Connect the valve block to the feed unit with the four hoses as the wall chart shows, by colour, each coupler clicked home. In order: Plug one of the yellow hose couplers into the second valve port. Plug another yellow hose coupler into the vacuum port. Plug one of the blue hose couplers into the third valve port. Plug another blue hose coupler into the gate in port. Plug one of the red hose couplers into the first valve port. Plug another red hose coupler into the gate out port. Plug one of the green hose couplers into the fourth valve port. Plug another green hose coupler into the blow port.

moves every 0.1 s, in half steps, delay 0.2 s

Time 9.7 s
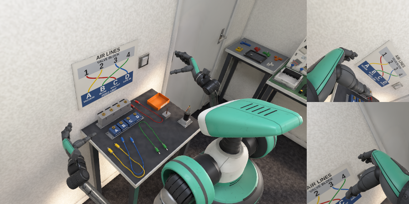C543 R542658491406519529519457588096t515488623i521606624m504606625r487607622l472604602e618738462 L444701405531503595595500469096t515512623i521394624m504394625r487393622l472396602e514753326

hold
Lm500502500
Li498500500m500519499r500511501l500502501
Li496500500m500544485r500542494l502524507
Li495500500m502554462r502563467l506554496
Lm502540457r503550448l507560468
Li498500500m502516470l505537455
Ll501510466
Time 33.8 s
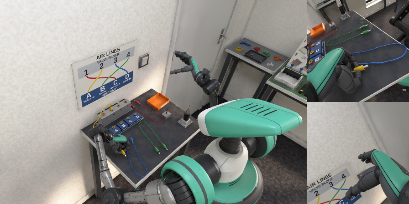C543 R542658491406519529519457588096t515488623i521606624m504606625r487607622l472604602e618738462 L487765427517597480425499434001t517465606i519443608m506455563r490457556l478458551e488734347

L482472548543492547500t502486492i503514491m500500501
L483474546543492547500t502483490i503516489m500500501l501500501
L484476545545494548500t503481489i504518488r500500501
L484478545546494546500t503479487i504520486
L484480545546492546500t504478486i504521485
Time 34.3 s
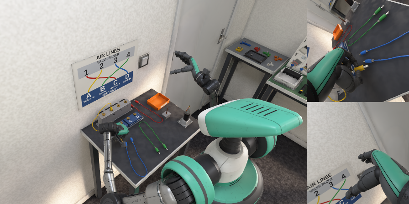C543 R542658491406519529519457588096t515488623i521606624m504606625r487607622l472604602e618738462 L482757440482598513430497429002t517465606i518443608m506455562r490456555l478458550e488734341

L480480547545492548500
L479480551545492548500
L477480559543494547500
L472484566542494545500
L472508556534494535500
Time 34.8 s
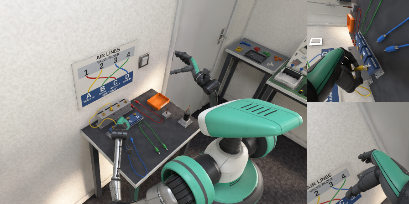C543 R542658491406519529519457588096t515488623i521606624m504606625r487607622l472604602e618738462 L475749455442567547437500423001t517465606i519443608m506455562r490456556l478458551e493739335

L477536537525496524500
L488538518513498513500
L497520505
L500506500
Lt503483490i504517489m500500499r500500499l500500499
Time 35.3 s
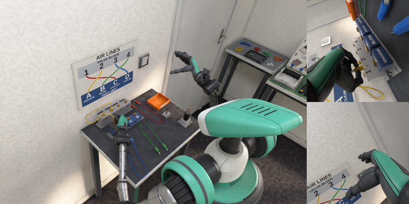C543 R542658491406519529519457588096t515488623i521606624m504606625r487607622l472604602e618738462 L469751467426535558439504421001t517465606i519443608m506455562r490456556l478458551e500746339

Lt502487493i503513492r500500498
Lt501489495i502511494r500500499
L500502500502500501500
L498508499503500502500m500500501
L498512499
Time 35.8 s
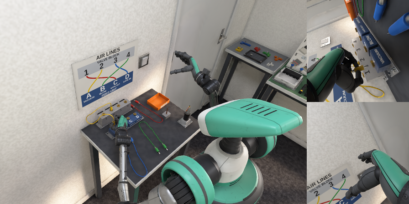C543 R542658491406519529519457588096t515488623i521606624m504606625r487607622l472604602e618738462 L469751467426535558439504420002t517466606i518443608m506455562r490457555l478458550e501747339

L498510499
L500510500
L500512500
L500510500
hold
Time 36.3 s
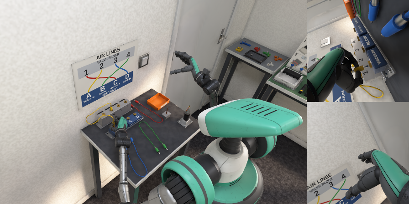C543 R542658491406519529519457588096t515488623i521606624m504606625r487607622l472604602e618738462 L468754467426533558439504421002t517466606i518443608m506455562r490457555l478458550e501747338

Lt503486493i503513492r500500501l500500501
L498506499t503484491i503515490
Lt504481489i504518488
L500502500499500497500t505479487i505520486
L501496498496500495500t505477486i505521485
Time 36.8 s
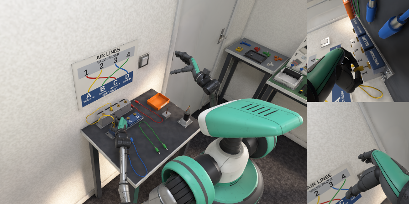C543 R542658491406519529519457588096t515488623i521606624m504606625r487607622l472604602e618738462 L469754467426533558439504421002t516465606i518443608m506455562r490457556l478458551e502747338

L501494498496500495500
L500496500t504479487i504519487
L500500500t503484490i503516490m500500499r500500499l501500499
L500504500t503488493i503512493r500499498
L500506500t503489494i502511494r500500499
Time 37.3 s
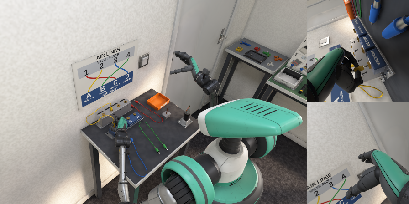C543 R542658491406519529519457588096t515488623i521606624m504606625r487607622l472604602e618738462 L469754467427536558440505420001t516465606i518443608m506455562r490457556l478458551e501747338

L500508500t502489494
Lm500500501l500500501
Lt502488494i500513492
Lt502485492i499515490r500500501
Lt503483491i501516489
